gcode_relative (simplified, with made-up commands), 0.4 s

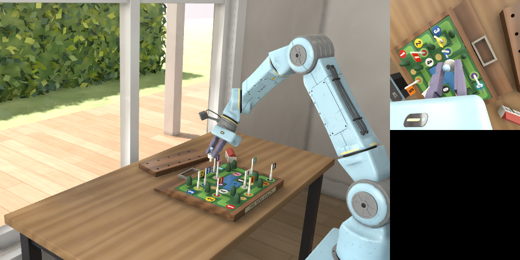R 591 -48 904, 19 55 -82, 95 -32 1, 20. Base. Camera -131 1047 1407, 56 -77 -31, -80 -60 5

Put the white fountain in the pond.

G91 G1 X-65.2 Y-26.0 Z-40.1 A-0.2 B-0.1 C16.0 S0.0
